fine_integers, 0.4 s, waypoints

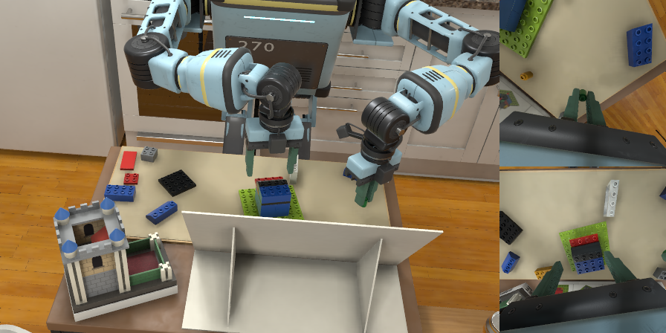R 533 1 119, 0 -1 -100, -22 98 -1, 77. L 543 211 64, 0 -2 -100, -59 80 -2, 14. Base. Camera 1503 -31 956, -76 -1 -65, -6 100 5
53254,117,11876,3468,-31178,170,7741,54270,21079,6449,9811,-29815,348,1436,0,0,0

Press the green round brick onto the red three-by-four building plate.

54375,-12529,11176,2238,-31318,92,7741,49597,7923,10668,6213,-30785,226,0,-9,8,-1
